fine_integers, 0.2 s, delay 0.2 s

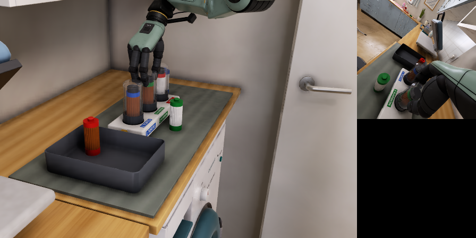R 701 -33 149, 1 1 -100, -21 98 1, 47, tips 19 21 148, 32 86 150, 9 88 150, -14 51 67. Camera -35 692 474, 59 -70 -41, -75 -66 4
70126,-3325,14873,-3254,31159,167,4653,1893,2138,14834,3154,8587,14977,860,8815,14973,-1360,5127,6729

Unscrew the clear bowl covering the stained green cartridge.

70500,-3557,14865,-2992,31292,54,3526,1982,2141,14833,3154,8488,14977,860,8719,14974,-1358,5131,6721
